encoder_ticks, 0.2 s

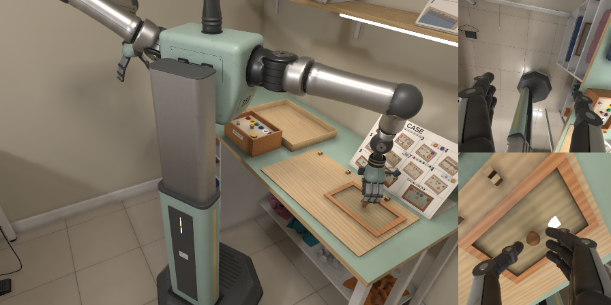R joints 88 91 -126 99 -58 -8 -111, 278 -580 70, -10 -5 -99, -88 -46 11, 37, tips 0 -28 145, 23 27 146, 0 27 146, -23 26 146. L joints 43 138 -52 135 -67 24 -101, 198 526 370, 1 0 -100, 90 -43 1, 126, tips 0 76 145, 23 -74 147, 0 -74 147, -23 -74 147. Torso joints 859. Base. Camera -831 -583 917, 72 41 -56, 51 -86 2
3049,3085,609,3177,1392,1955,789,37,0,-28,145,23,27,146,0,27,146,-23,26,146,2542,3614,1457,3588,1289,2319,894,126,0,76,145,23,-74,147,0,-74,147,-23,-74,147,859,0,0,2048

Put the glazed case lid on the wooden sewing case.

3019,3056,590,3151,1437,1969,793,38,0,-28,144,23,26,146,0,27,147,-23,26,147,2542,3614,1457,3588,1289,2319,894,126,0,76,145,23,-74,147,0,-74,147,-23,-74,147,859,0,0,2048
